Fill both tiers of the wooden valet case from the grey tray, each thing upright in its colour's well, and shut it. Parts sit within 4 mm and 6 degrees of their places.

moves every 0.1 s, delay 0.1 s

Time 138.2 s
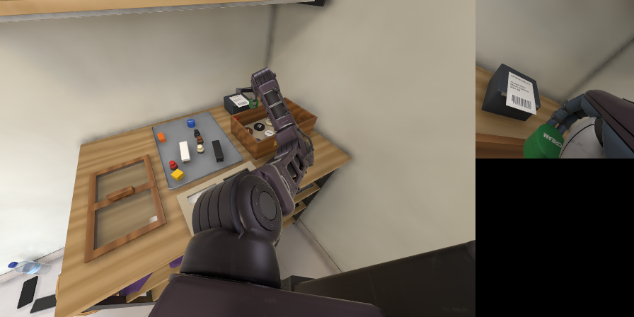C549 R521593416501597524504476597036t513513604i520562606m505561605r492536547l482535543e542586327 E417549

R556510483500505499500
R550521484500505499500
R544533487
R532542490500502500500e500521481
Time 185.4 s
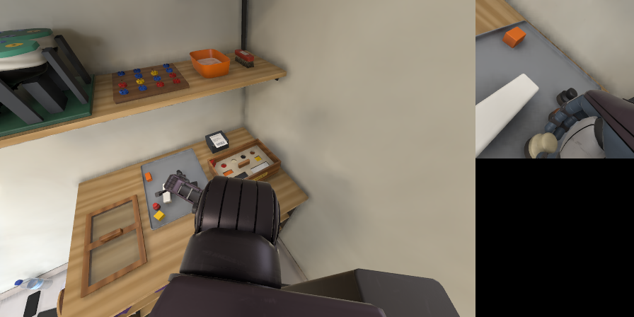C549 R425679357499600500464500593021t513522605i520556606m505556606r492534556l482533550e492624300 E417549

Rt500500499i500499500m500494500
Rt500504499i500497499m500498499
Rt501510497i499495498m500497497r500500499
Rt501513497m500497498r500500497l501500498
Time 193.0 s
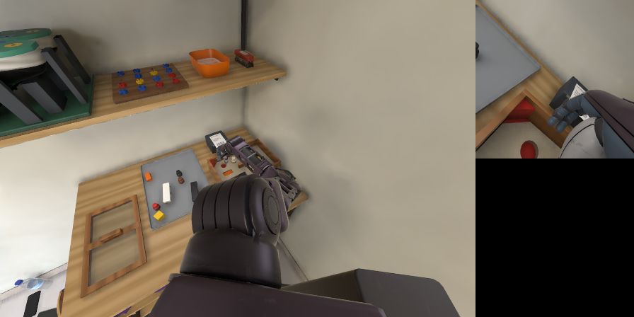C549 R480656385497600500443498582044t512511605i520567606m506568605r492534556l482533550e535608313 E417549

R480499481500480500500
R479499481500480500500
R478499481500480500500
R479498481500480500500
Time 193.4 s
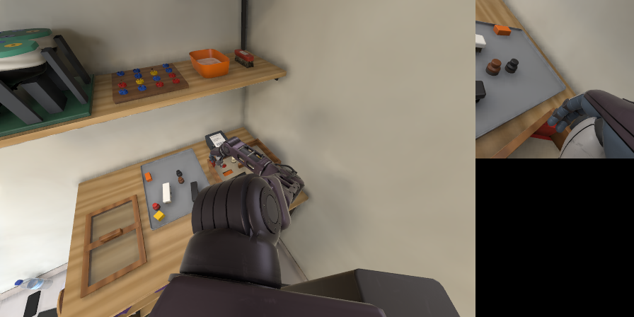C549 R472656378497600500423498564044t512511605i520567606m506568605r492534556l482533550e536605315 E417549

R479498481500479499500
R480499480500480499500
R479500481500480500500
R480500482500480500500
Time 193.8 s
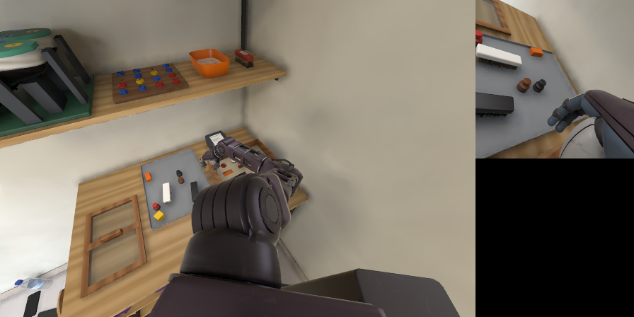C549 R464655371498600499409499541045t512511605i520567606m506568605r492534556l482533550e535603319 E417549

R480500483500480500500
R482501483500480500500
R483502484500480500500
R484504485500480499500
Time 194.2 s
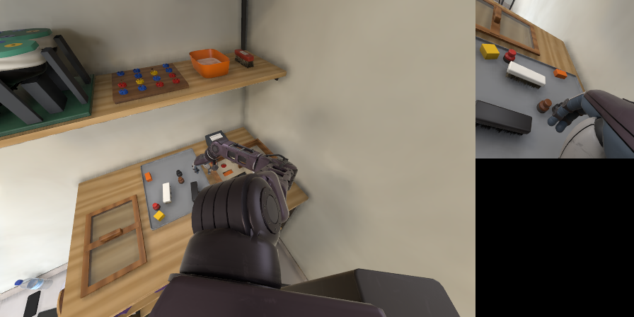C549 R457656365499600499401499515045t512511605i520567606m506568605r492534556l482533550e532601323 E417549

R485504486501480499500
R486506487501480500500
R486507487500480500500
R485514486500485500500
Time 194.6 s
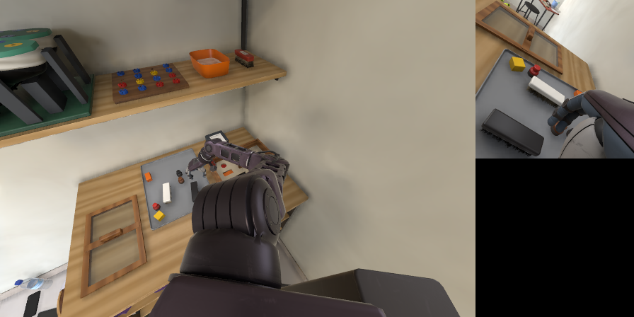C549 R451657359499600500401499487045t512511605i520567606m506568605r492534556l482533550e526601326 E417549

R482525484500492500500
R484531484
R490528490
R497520495
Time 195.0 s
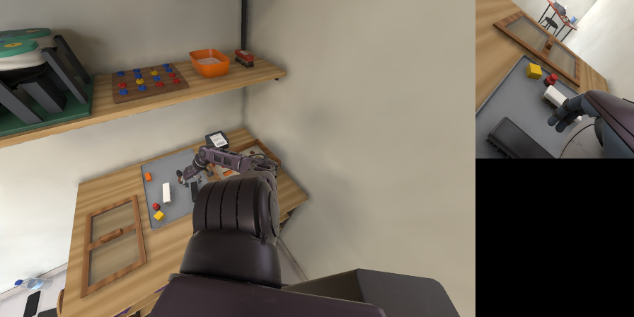C549 R445666354500600499404499474045t512511605i520567606m506568605r492534556l482533550e519604325 E417549

R500510498
R500502499
hold
hold
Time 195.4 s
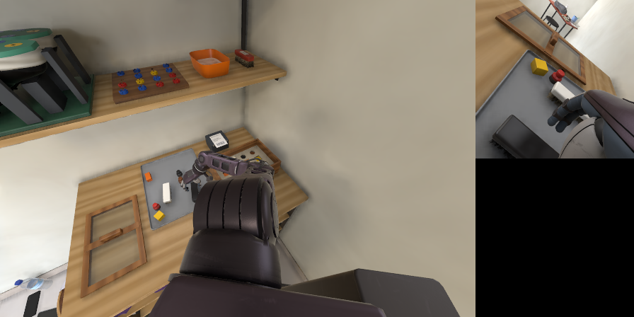C549 R445671353499600499404499474045t512511605i520567606m506568605r492534556l482533550e517607324 E417549

hold
hold
R500500500
hold
hold
R500499499
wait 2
R500509499500500499500
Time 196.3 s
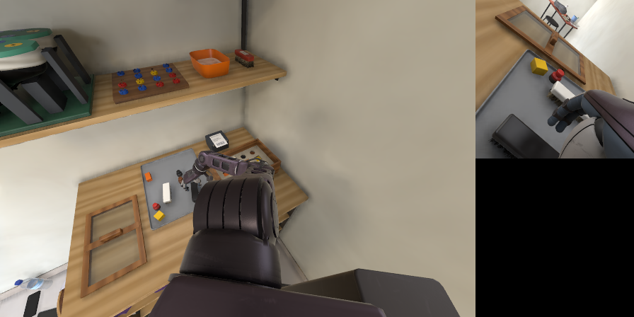C549 R445671353499600500403499474045t512511605i520567606m506568605r492534556l482533550e517607324 E417549

R499518498501500499500
R499522498
R499518498
R500510499
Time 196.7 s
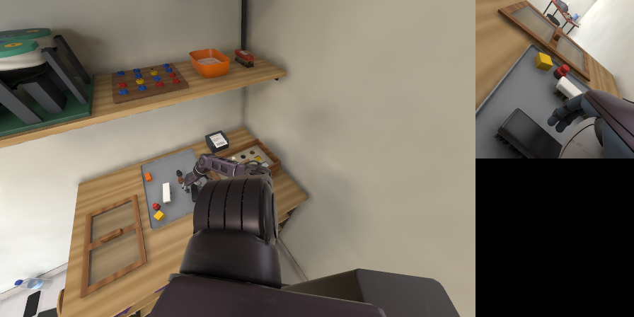C549 R445677353500600500403500474045t512511605i520567606m506568605r492534556l482533550e514609323 E417549

hold
hold
Rt500506500i500494500m500495500
R499500499
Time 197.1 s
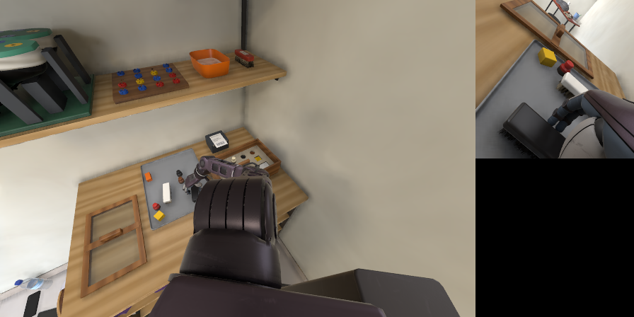C549 R445679353500600500403500474044t512511605i520567606m506568605r492534556l482533550e513610322 E417549

Rt500506500i500494500m500495500
Rt500505500i500493500m500495500
Rt500504500i500493500m500495500
Rt500499500i499499499m500495500
